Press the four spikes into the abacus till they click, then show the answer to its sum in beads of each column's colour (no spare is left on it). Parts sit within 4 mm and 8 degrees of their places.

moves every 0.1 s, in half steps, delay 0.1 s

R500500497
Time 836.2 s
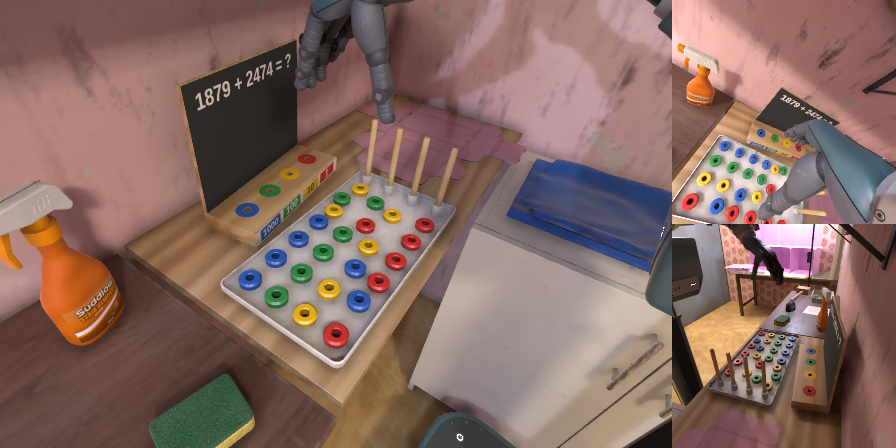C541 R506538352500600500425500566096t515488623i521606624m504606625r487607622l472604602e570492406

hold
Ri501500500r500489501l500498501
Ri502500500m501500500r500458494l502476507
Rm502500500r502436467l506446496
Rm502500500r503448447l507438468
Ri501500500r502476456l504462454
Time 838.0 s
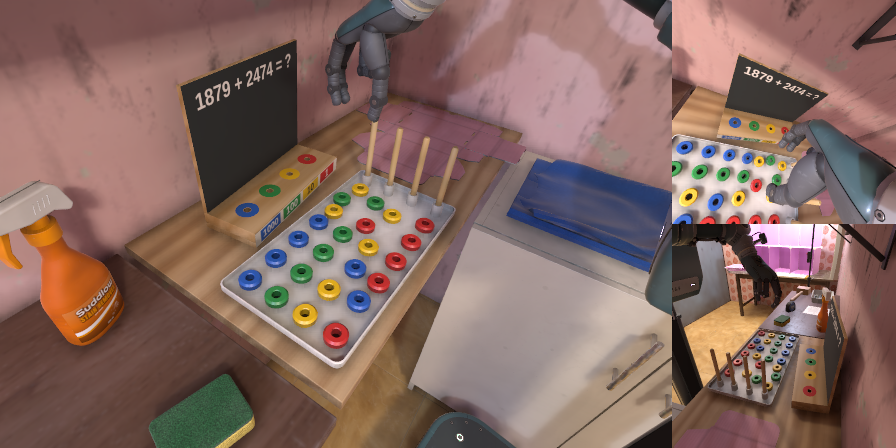C541 R513551378500600493444506582052t515513624i524578625m506582625r490540566l479539559e586502420

R530538600496534496500t500507500i500496500m500495500
R530538598496536496500t500502500m500496500
R530536595496538496500t500499500i500499500m500499500
R529534590496536496500t500506499i500496500m500495499r500500499
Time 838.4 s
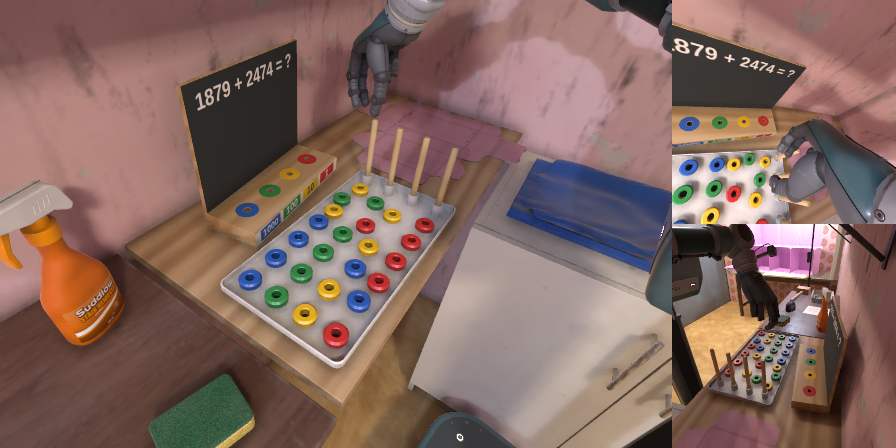C541 R519559399501599489465511593034t515522624i524571625m506572625r490540566l479539559e598508426

R528532583496534496500t500502500i500499500m500499500
R525528566496528496500t500507499i500497499m500497499
R518520546497522497500t500499500i500501500m500502500
R509510524500514497500
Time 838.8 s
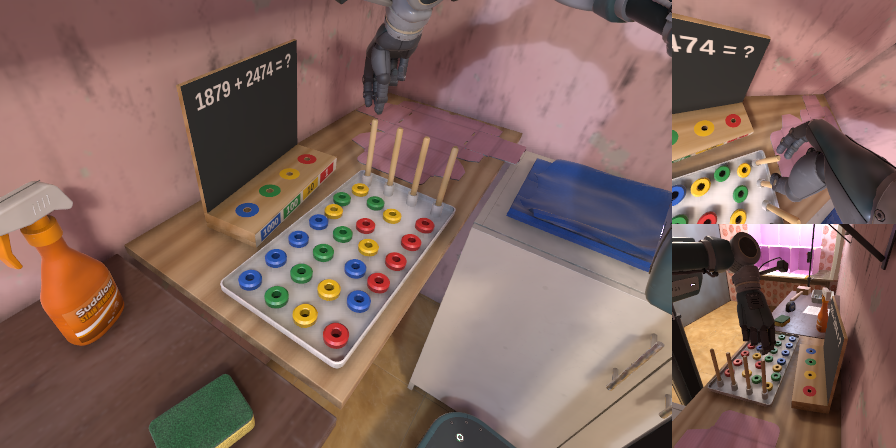C541 R524566417501599485488515598028t515525624i524568625m506569625r490540566l479539559e605512429

R504504507501506499500
R501500499i500501500
hold
hold
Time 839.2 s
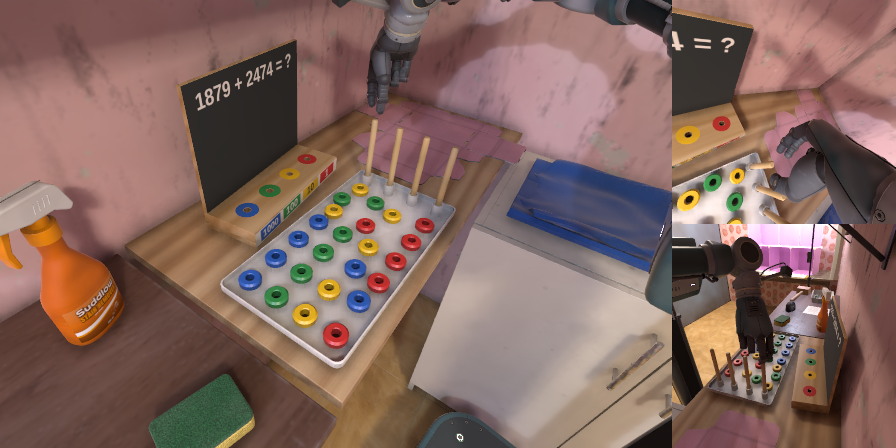C541 R525567420501599484495516599030t515524624i524569625m506570625r490540566l479539559e606513429

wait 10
R500498494
hold
R500498494
hold
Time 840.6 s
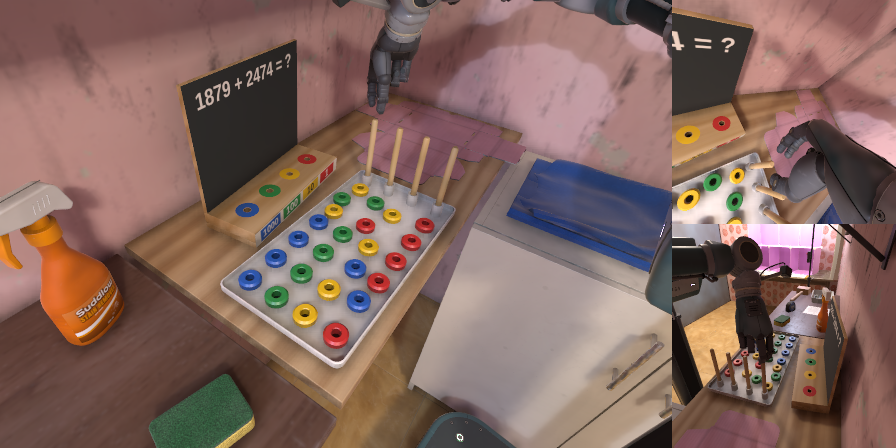C541 R525567420501599484494516599031t515524624i524570625m506570625r490540566l479539559e606513429

hold
R499512499
R496526501
R496538501
R497542500
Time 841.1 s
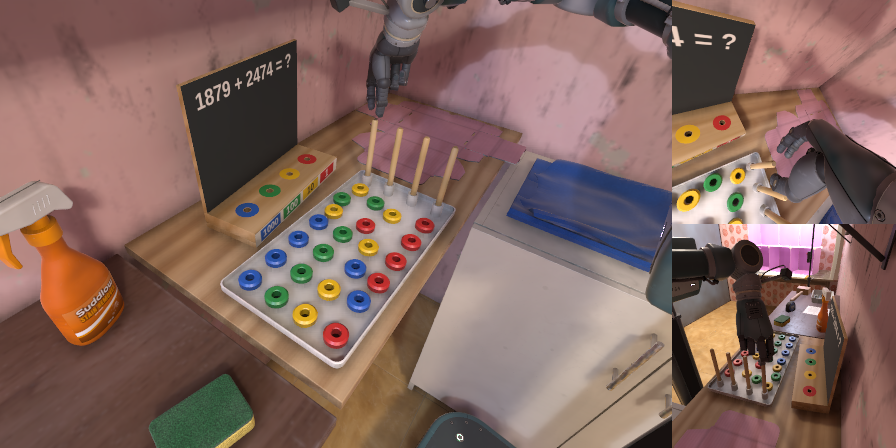C541 R525570420501599484495516599031t515524624i524570625m506570625r490540566l479539559e605514429

R500552497
R500560497
R500558497
R500552497
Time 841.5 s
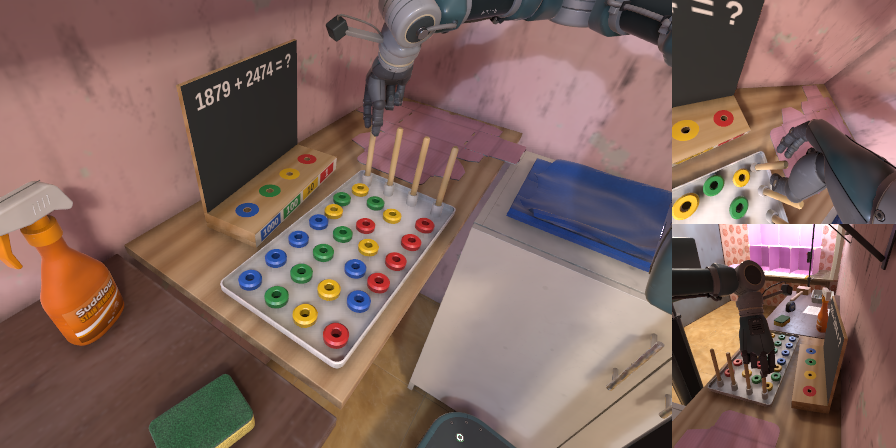C541 R525580421501599484494516599031t515524624i524570625m506570625r490540566l479539559e605519430

R500550497
R500548497
R500542497
R499534496
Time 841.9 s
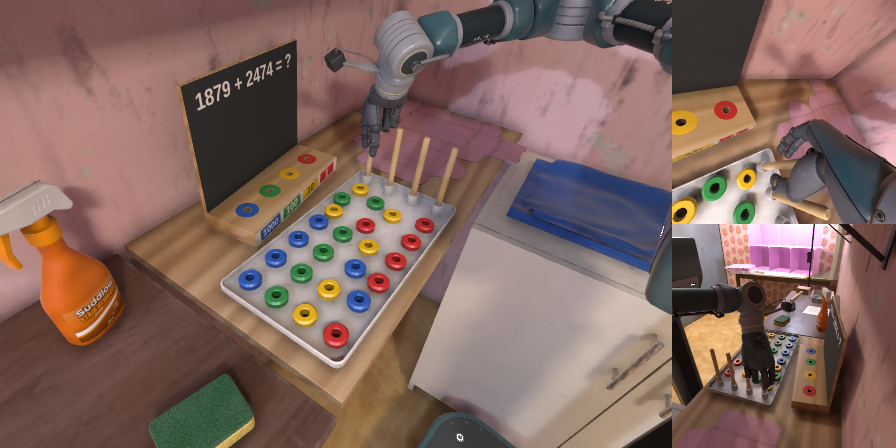C541 R525591421501599484494516599031t515524624i524570625m506570625r490540566l479539559e604524429

R500520497
R500508497
hold
hold
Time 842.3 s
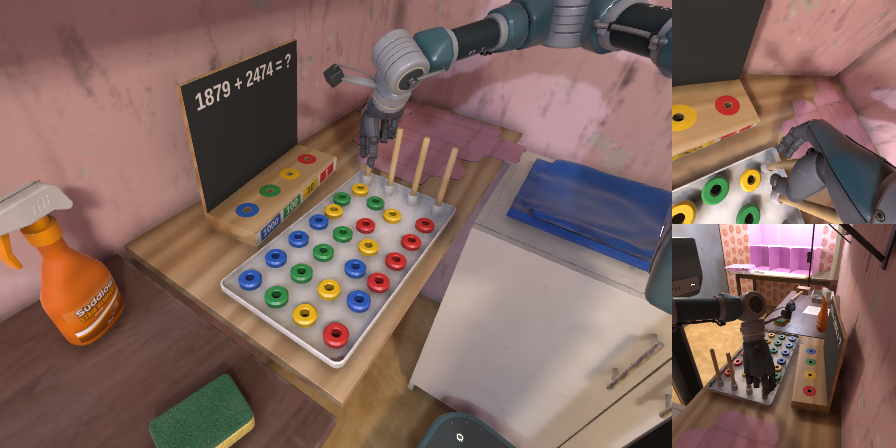C541 R525596421501599484494516599031t515524624i524570625m506570625r490540566l479539559e603527429

Rt500502500i500498500m500498500
Rt500504500i500496500m500496500
Ri500496500m500496500
Rt500503500i500496500m500496500
Rt500503500i500496500m500496500
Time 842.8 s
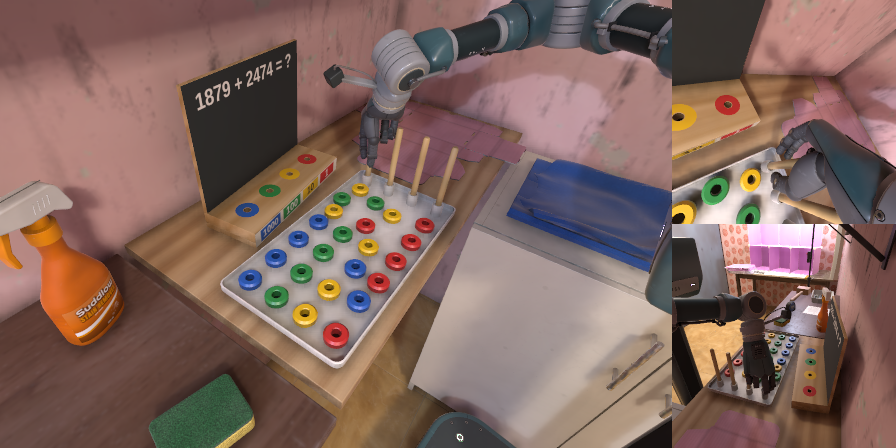C541 R525596421501599484494516599024t515527624i524567625m506567625r490540566l479539559e603527429

Ri500496500m500496500
Rt500503500i500495500m500496500
Rt500503500i500495500m500496500
Rt500503500i500495500m500496500
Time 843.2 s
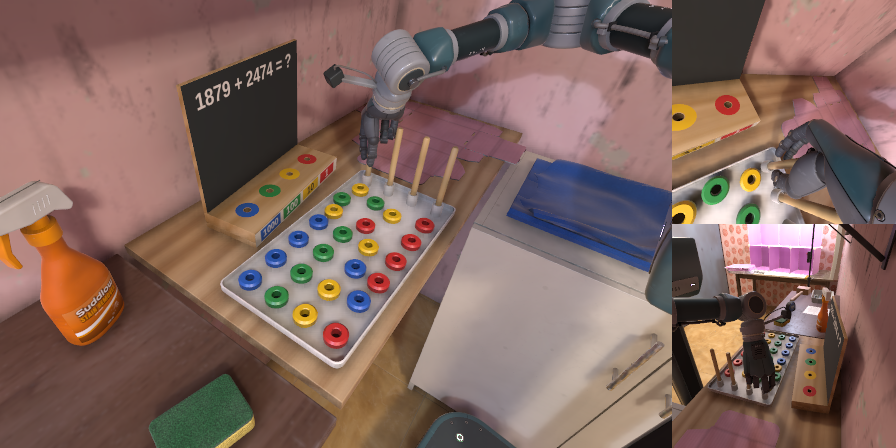C541 R525596421501599484494516599017t515530624i524562625m506562625r490540566l479539559e603527429

Rt500503500i500495500m500496500
Rt500503500i500495500m500496500
Rt500503500i500495500m500496500
Rt500503500i500495500m500495500
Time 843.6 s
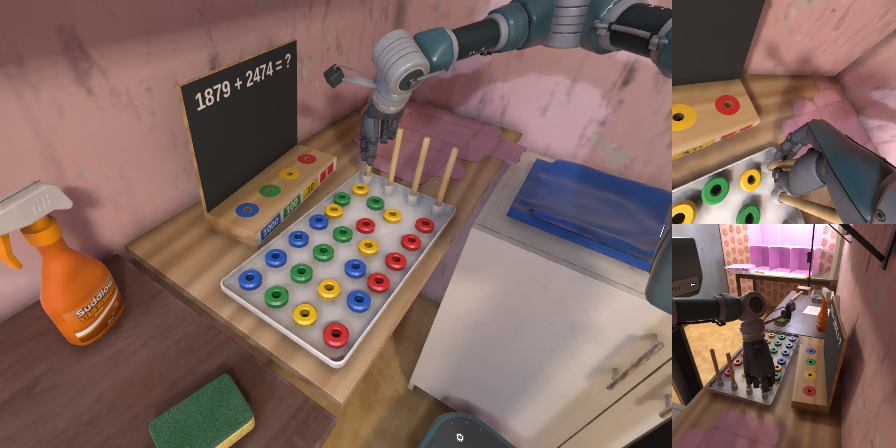C541 R525596421501599484494516599008t515534624i524556625m506558625r490540566l479539559e603527429

Rt500502499i500499499m500499499
Rt500506498i499498498m500498498r500500498l500501498
Rt500508498m500498498r500500497l501500497
R500496497t500508498i499498499m500496498l501500497e500494500
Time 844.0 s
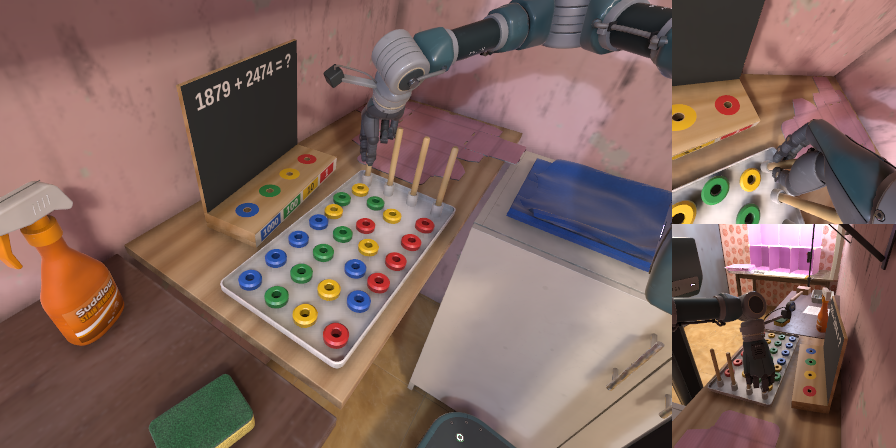C541 R525596421501599484494516599005t516534624i524553625m506556625r490540565l479539559e603527429

R500478497r500500497l501500498e501482501
R500458497t500506498i499497499r500500497l500500498
R499448496l500500498
R492448491r500500497l500500498
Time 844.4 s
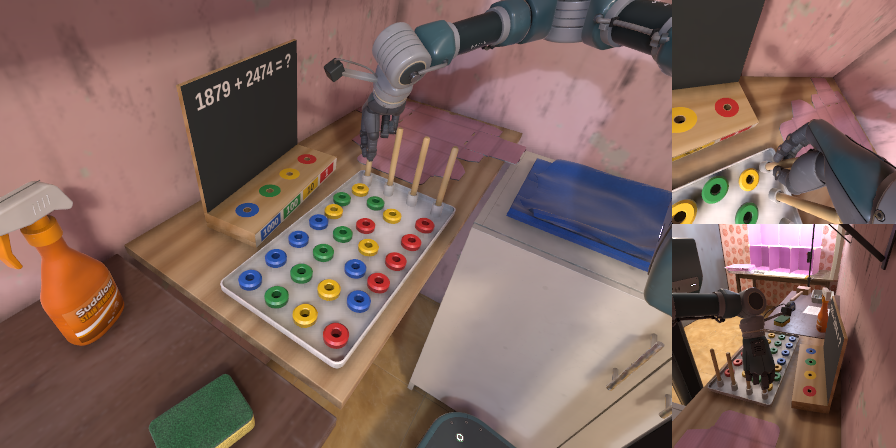C541 R525592421501599484495516599004t516536624i523553625m506557625r490540562l479539555e604524429

R470462479500496500500
R446476465500494500500r500501497l500501498
R423488449500492500500
R409494439500492500500
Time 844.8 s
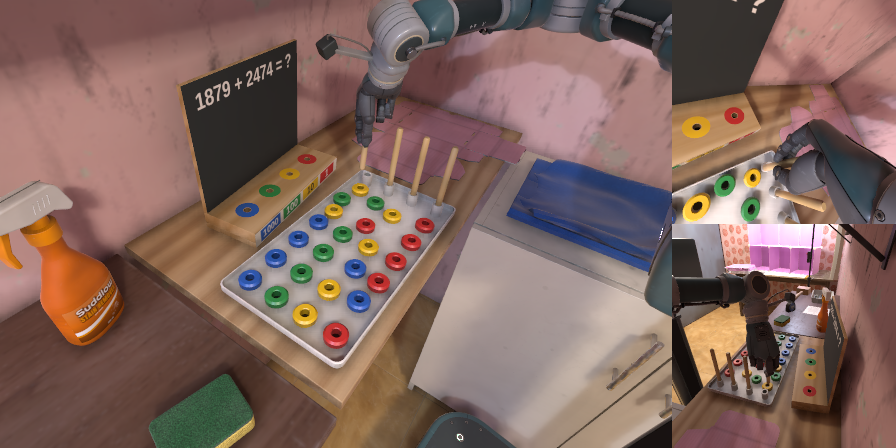C541 R519584417501599484492516598004t516536624i523553625m506557625r490540559l479539553e598520428

R404496436501492501500r500501498l500501499
R404496436501492501500t500503499i500499500m500497499r500501499
R405496435500492500500l500501500
R405498435500492500500r500501501
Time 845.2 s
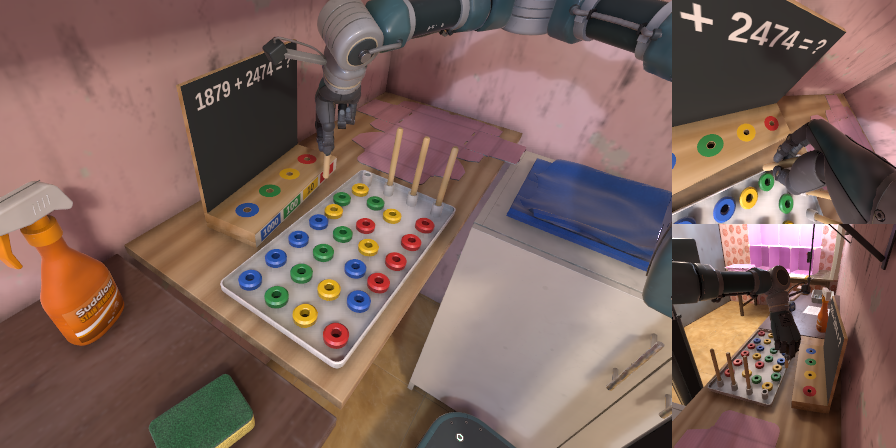C541 R500583405502599485487515598004t516536624i523553625m506557625r490541557l478541552e579521420

R405500435501492501500t500504499
R408500438501490501500m500496498
R419498444500492503500t500506498i500498499m500495498
R437498455499494501500r499500499
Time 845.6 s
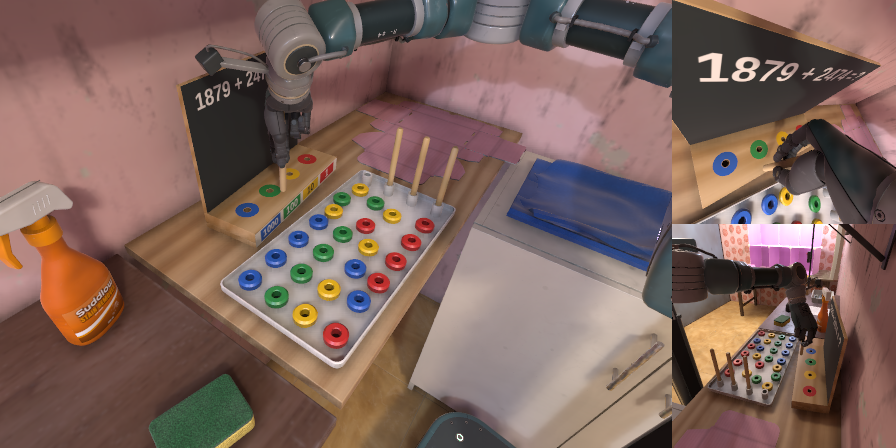C541 R481583392503599485481515597004t516535624i523553625m506557625r490542558l478541552e561522407

R460508474t500507498i500498499r499501499l500500499
R476520492501498501500
R490518501r500501499
hold
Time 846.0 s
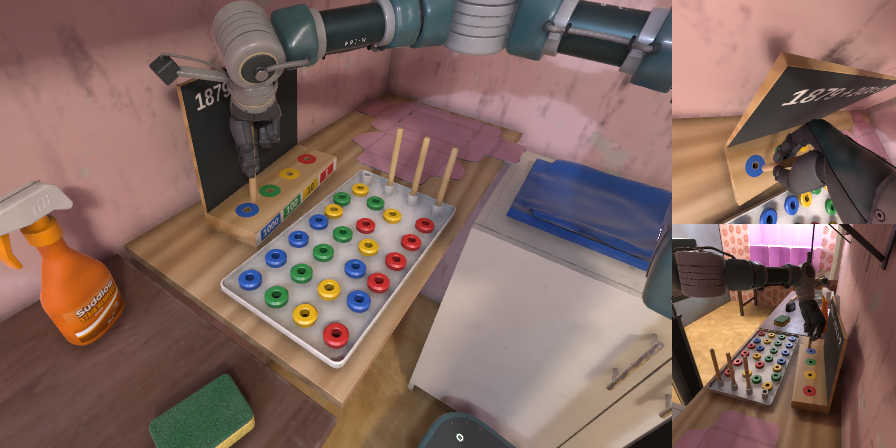C541 R471585386504599485478516596003t516536624i524553625m507557625r490543557l478541551e554524398

hold
hold
hold
hold
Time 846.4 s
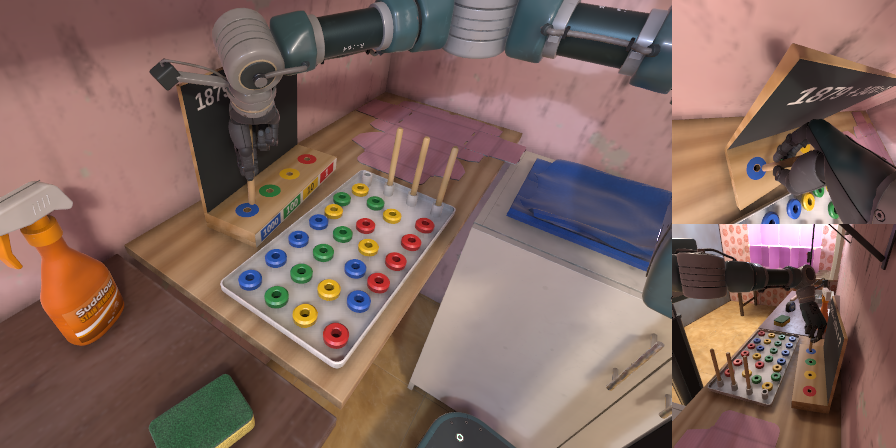C541 R470586387503599485478515596003t516536624i524553625m507557625r490543556l478541551e554524397

hold
R499500496i499498500m499494497
R496502493
R495502491
R493502490
R492502491
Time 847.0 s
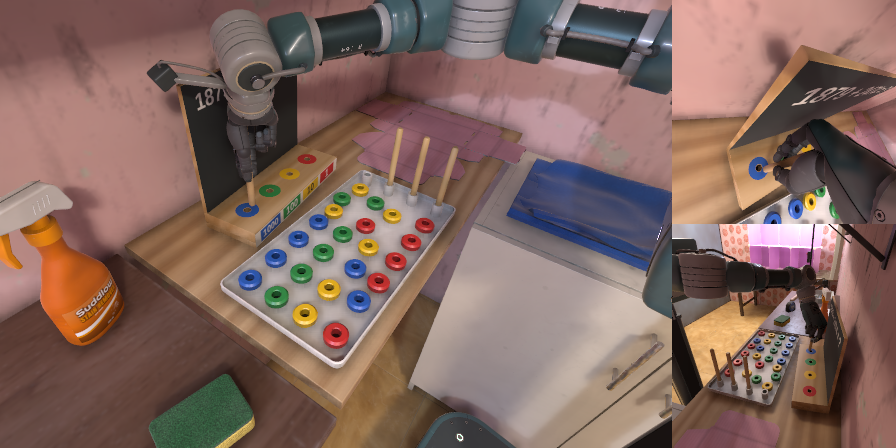C541 R469586386503599485478515596003t516536624i524553625m506556625r490543556l478541551e553524396

R492504491
R497506494e496528493
R502508496
R504510502
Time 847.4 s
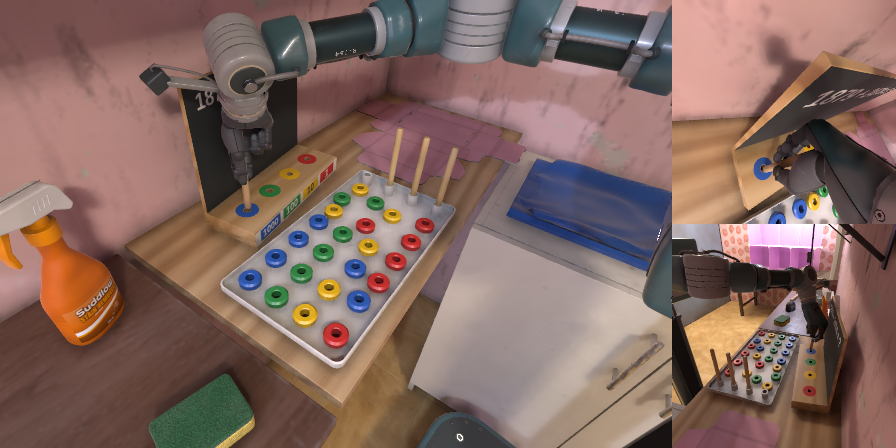C541 R468587385503599485478515596003t516536624i523553625m506556625r490543556l478541551e552526395

R504510502
R504510502
R501498499
R501498499
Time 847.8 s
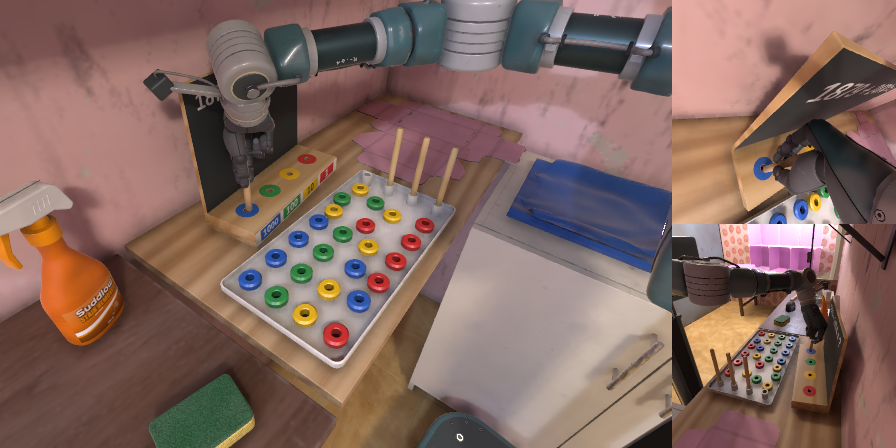C541 R468589385503599485478515596003t516536624i523552625m506556625r490543556l478541551e552529395

hold
hold
hold
hold
hold
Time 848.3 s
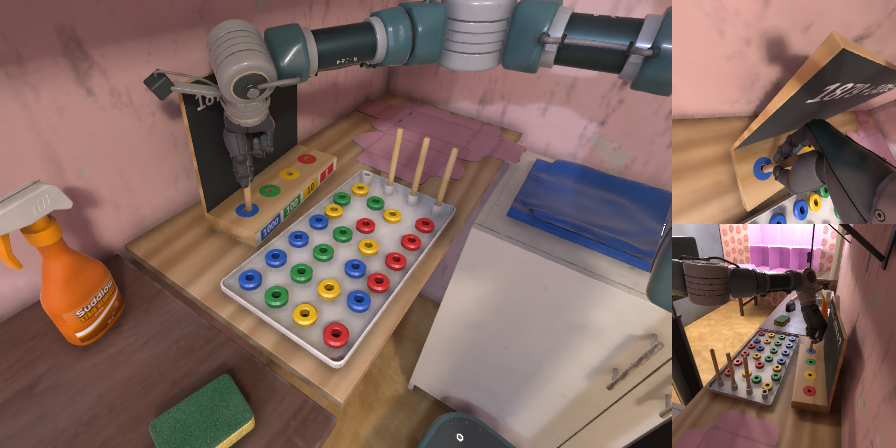C541 R468589385503599485478515596003t516536624i523552625m506556625r490543556l478541551e552528395

R500496497
R497494497
R496496498
R499502499
R500508497
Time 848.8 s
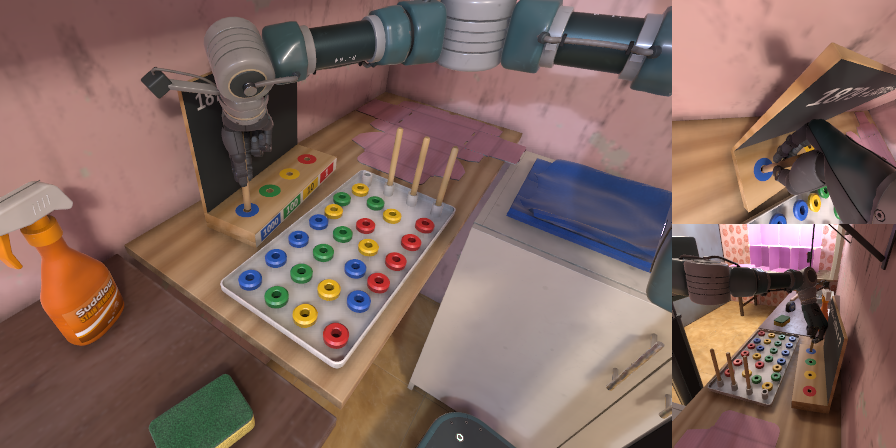C541 R467588385503599485478515596003t516536624i523552625m506556625r490543556l478541551e552528395

R501512499
R501512499
R501512499
R501508499
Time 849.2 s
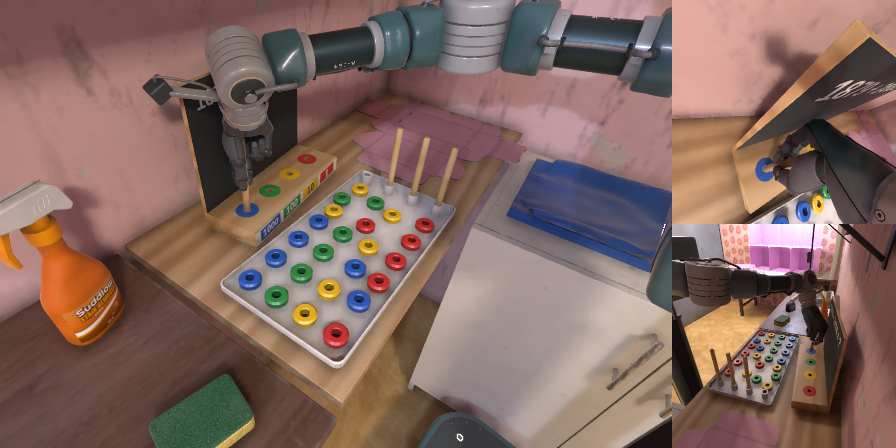C541 R467590385503599485478515596003t516536624i523552625m506556625r490543556l478541551e552529394

R501498499
Rt498507498i500499499m500496498
hold
hold
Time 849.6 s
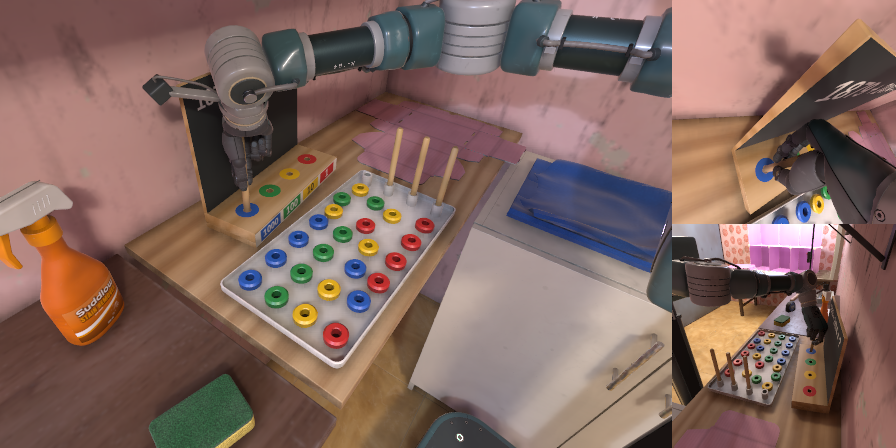C541 R467590385503599485478515596003t516536624i524552625m506556624r490543556l478541551e552529394

hold
hold
R500500497
R502504496
R503510494
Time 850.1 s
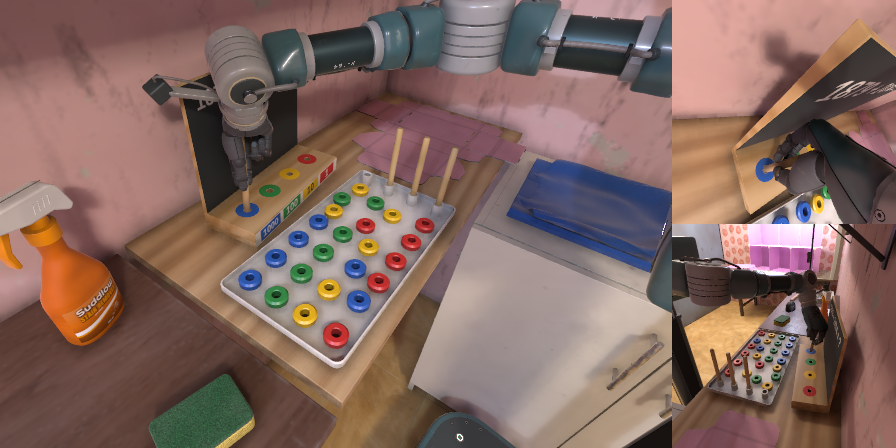C541 R467590385503599485478515596003t515536624i524552625m506556624r490543556l478541551e552529394

R503512492
R503516492
R502518493
R502518496
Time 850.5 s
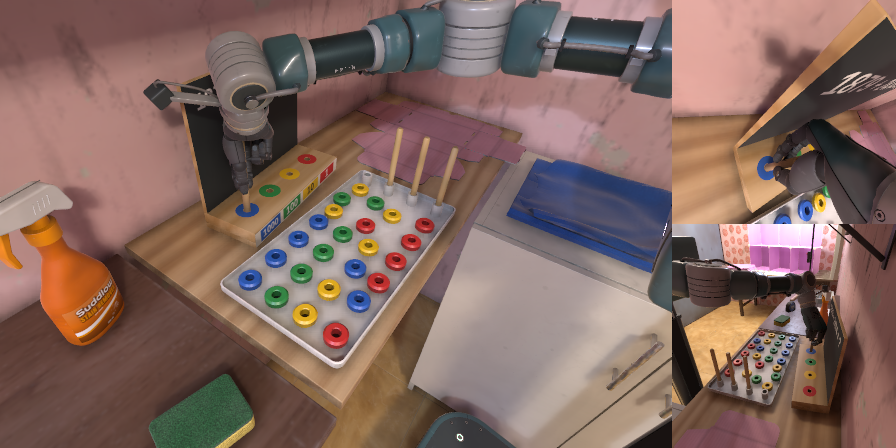C541 R468592384503599485478515596003t515536624i524552624m506556624r490543556l478541551e551530394

R503520497
R503518497e500520497
R503518497e503528497
R503522497e503526497
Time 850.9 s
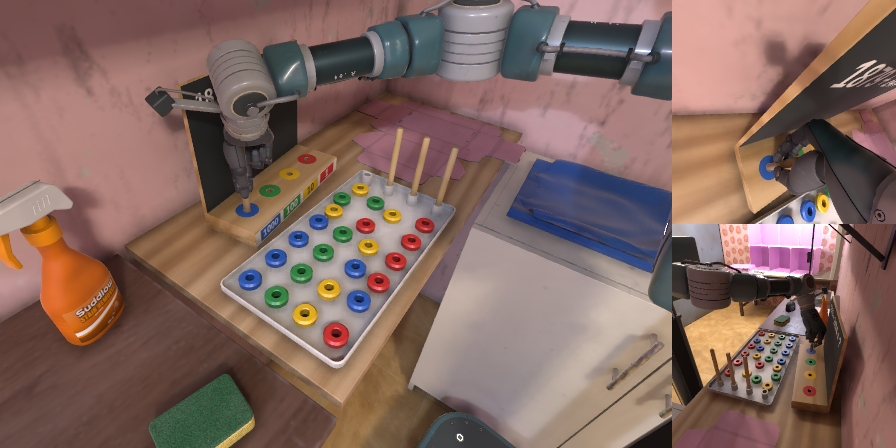C541 R468594384503599485478515596003t515535624i524552624m506556624r490543556l478541551e551532394

R501522499e497520494
R501524499t501508498i500500501m500497500
R501528499
R501530499i499497499
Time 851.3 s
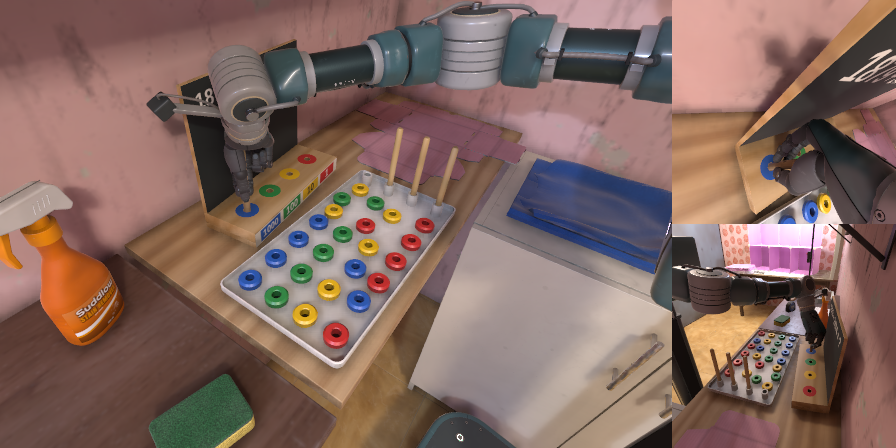C541 R468595384503599485478515596004t514534624i524552625m506555624r490543556l478541551e552534393

R501524499
R503530497
R503534497
R503538497
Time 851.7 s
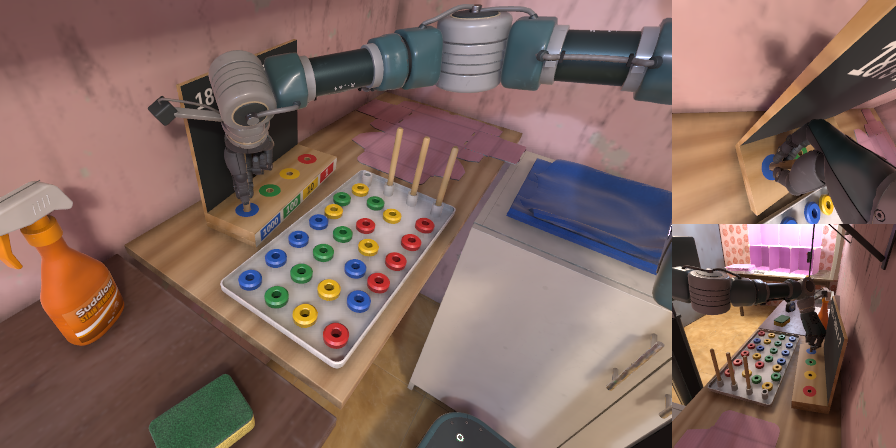C541 R467596385502599486478515596004t515534624i523551625m506555625r490543556l478541551e551535393

R499502499500500500500
R499500496
hold
hold
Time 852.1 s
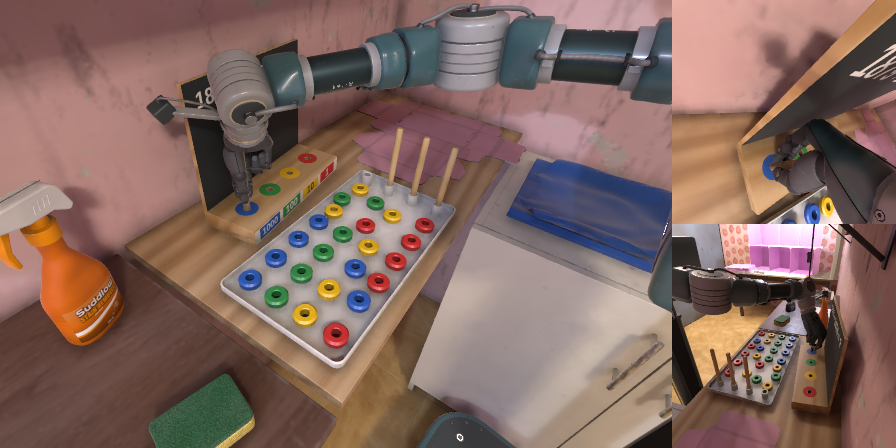C541 R467596385503599485478515596004t514534624i523551624m506556625r490543556l478541551e551535393

hold
hold
R500498497
R500496497
hold
R500496497
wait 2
Rt501504499i500499500m500498499
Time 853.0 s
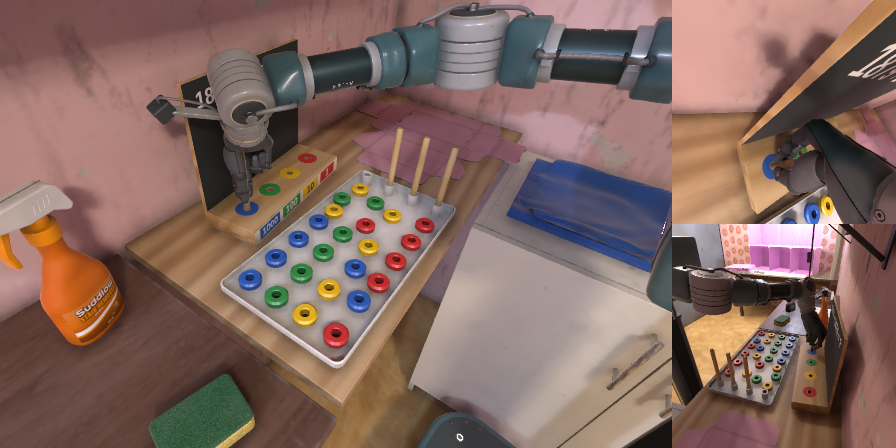C541 R467596385502599485478515596004t514535624i523551625m506556626r490543556l478541551e551535393

Rt500499500i500501500m500499500
Rm500501500
Rt500498500i500502500m500502500
Rt500498500i500502500m500502500
Rt500497500i500503500m500503500
Rt500491500i500512501m500509500r500498503l500500502
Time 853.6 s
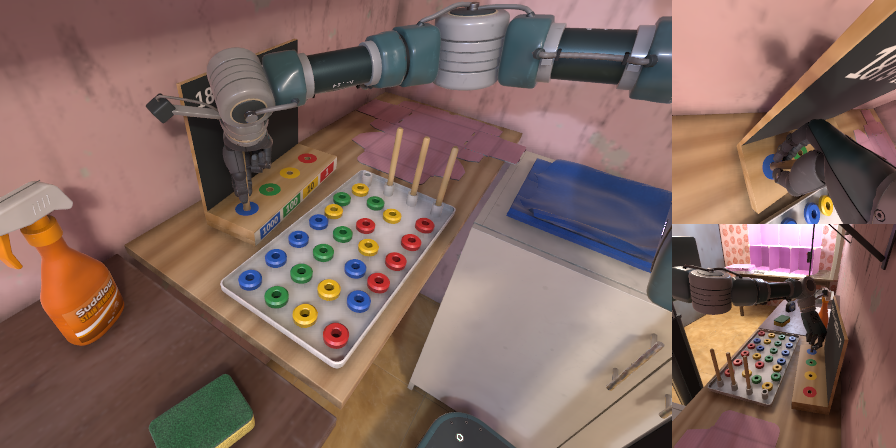C541 R467596385502599485478515596009t514532624i523553625m506559626r490543556l478541551e551534393

Rt500487500i500515501m500511500r500499503l500499503
Rt501488499m500508499r500498506l501498506
Rt501495500i500507500
Rt500501500r500500504l500500503
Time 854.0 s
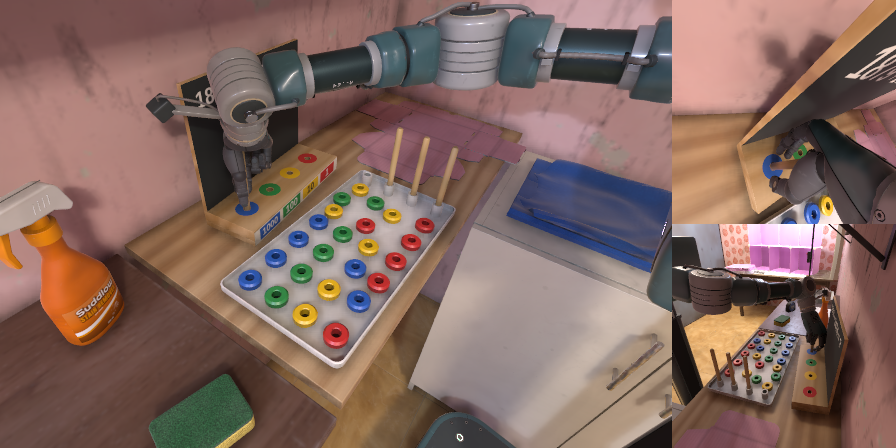C541 R467596385502599485478515596033t515520624i523568626m506569625r490541561l478540555e552534393

Rt500504500r500500502l500500502
R503488497r500500502
R503466497t500502500l501499502
R513452502r500500502l501500501
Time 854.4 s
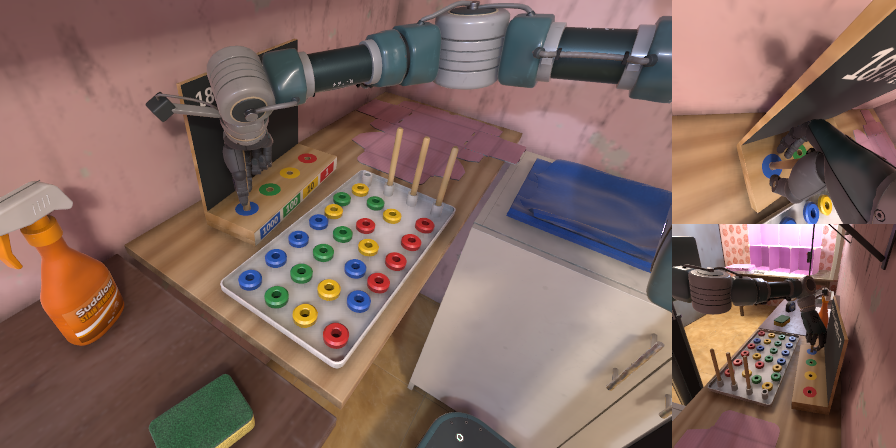C541 R467594385502599485478515596032t515523624i523570625m506570625r490541564l478539558e552534393

R531454510r500499501l501500501
R556460522499502501500r500499501
R576466536
R591468546497502503500
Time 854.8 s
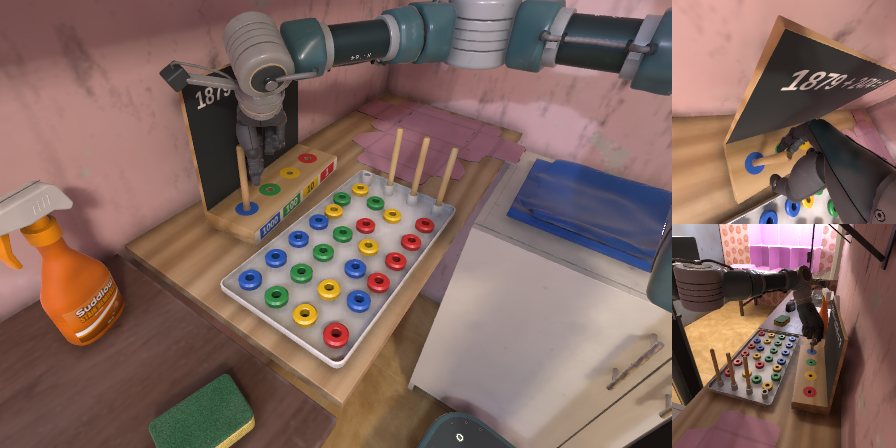C541 R475585388501599485478515596031t515523624i523570625m506570625r490540566l479539559e556529400

R595468551497504503500
R597470552e588494569
R597472552500504500500
R597472549499506499500
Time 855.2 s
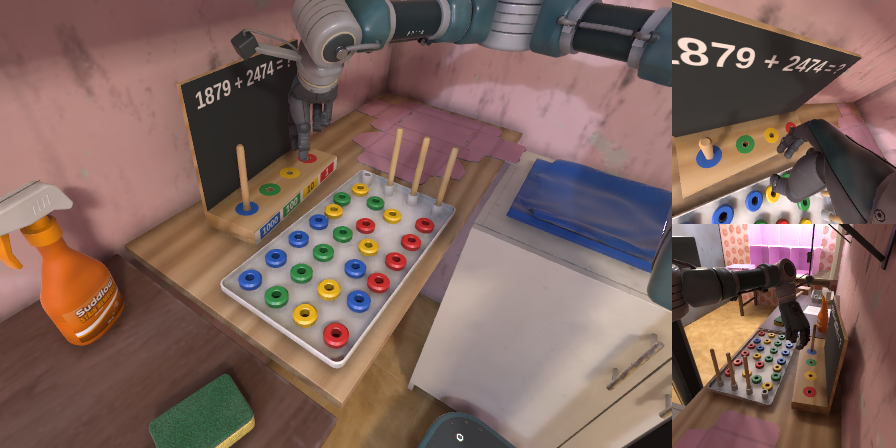C541 R494579399499599484480516597031t515523624i523570625m506570625r490540566l479539559e573527416

R597468547499508499500
R599466542500508497500
R602466537500510497500
R601468527502510496500
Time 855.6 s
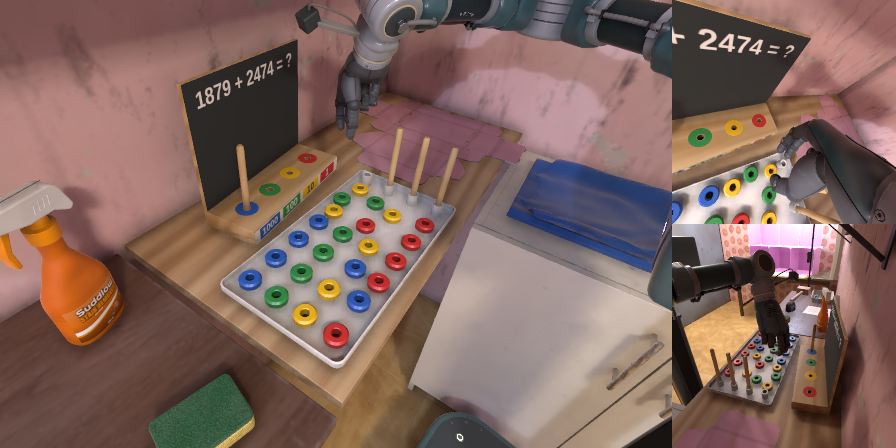C541 R514573409499599484485516598031t515523624i523570625m506570625r490540566l479539559e592524426

R600474517502510496500
R587482509502510496500
R566490501500508494500e556470508
R541494498e532474503
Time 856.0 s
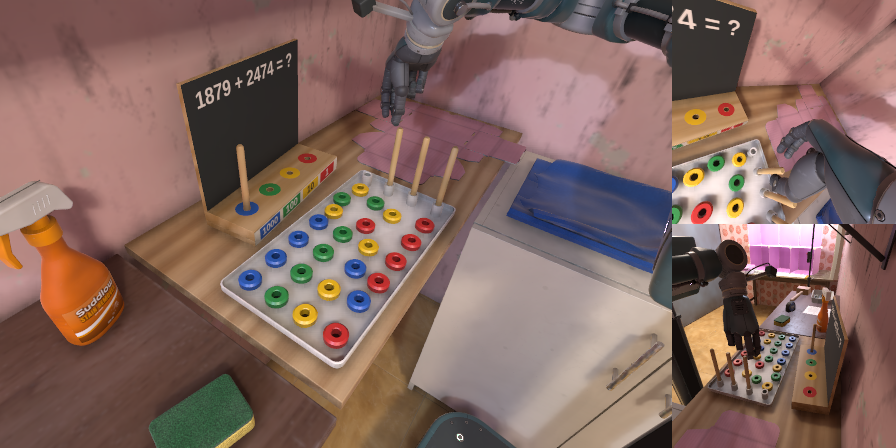C541 R533568413499599484493516599031t515523624i523570625m506570625r490540566l479539559e610522430

hold
hold
hold
hold
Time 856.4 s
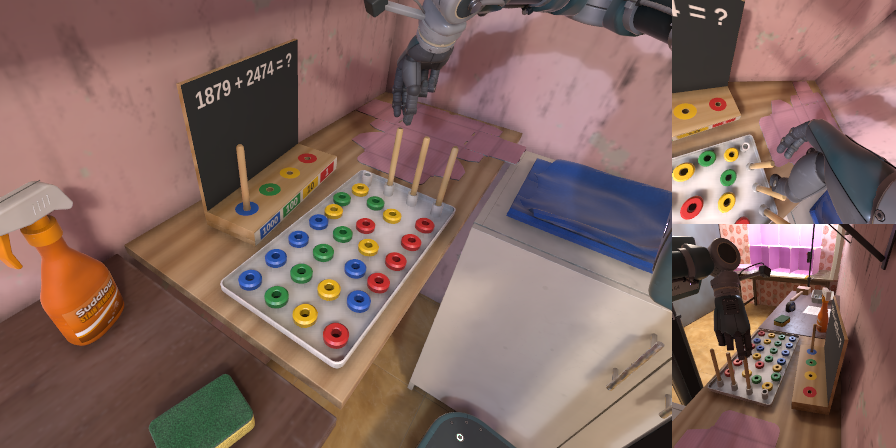C541 R537568413501599484494516599031t515523624i523570625m506570625r490540566l479539559e613518431

hold
R496512498
R493530498500502500500
R493550498
R496560498
